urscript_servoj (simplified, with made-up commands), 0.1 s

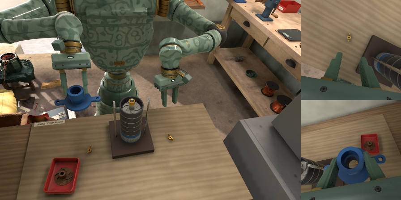R joints 96 48 -77 125 88 -108 -71, 530 -185 317, 70 0 -71, -1 -100 0, 50. L joints 91 35 -81 103 106 -114 -64, 535 156 213, 30 7 -95, 21 -98 0, 36. Torso joints 329. Base. Camera 998 -91 782, -63 22 -74, 23 97 10
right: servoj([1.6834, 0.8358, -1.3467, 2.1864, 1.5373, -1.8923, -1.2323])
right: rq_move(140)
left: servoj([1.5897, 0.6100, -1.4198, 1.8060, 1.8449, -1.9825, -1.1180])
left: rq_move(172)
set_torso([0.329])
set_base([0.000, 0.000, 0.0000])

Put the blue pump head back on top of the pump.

right: servoj([1.7818, 0.6911, -1.3703, 2.1507, 1.6455, -1.9930, -1.0929])
right: rq_move(164)
left: servoj([1.4925, 0.5763, -1.4044, 1.6145, 1.8273, -1.9113, -1.2496])
set_base([0.000, 0.000, -0.0002])
